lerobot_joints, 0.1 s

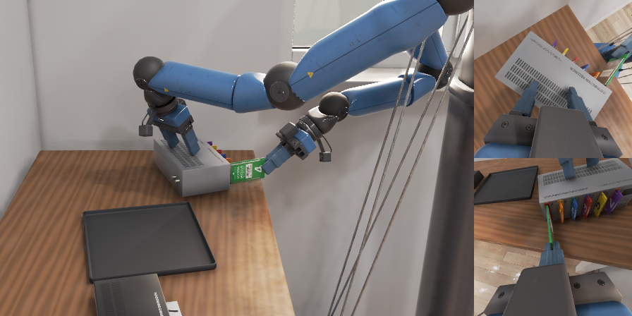R joints -23 -42 128 -5 -33 7, 335 -115 41, 76 27 -60, 34 -94 0, 4. L joints -28 46 48 27 -100 -102, 537 -142 87, -32 -33 -89, -72 69 0, 60. Torso joints 664. Camera 525 1317 660, -7 -92 -38, -100 7 3
{"right_j1.pos": -23.4, "right_j2.pos": -42.0, "right_j3.pos": 127.7, "right_j4.pos": -5.5, "right_j5.pos": -32.6, "right_j6.pos": 6.7, "right_grip.pos": 4, "left_j1.pos": -28.1, "left_j2.pos": 45.5, "left_j3.pos": 47.8, "left_j4.pos": 26.9, "left_j5.pos": -100.4, "left_j6.pos": -102.4, "left_grip.pos": 64, "t1.pos": 664.5}

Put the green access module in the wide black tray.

{"right_j1.pos": -22.4, "right_j2.pos": -44.2, "right_j3.pos": 130.6, "right_j4.pos": 1.2, "right_j5.pos": -33.8, "right_j6.pos": 2.6, "right_grip.pos": 0, "left_j1.pos": -28.2, "left_j2.pos": 45.9, "left_j3.pos": 43.9, "left_j4.pos": 26.3, "left_j5.pos": -97.2, "left_j6.pos": -103.9, "left_grip.pos": 64, "t1.pos": 663.2}
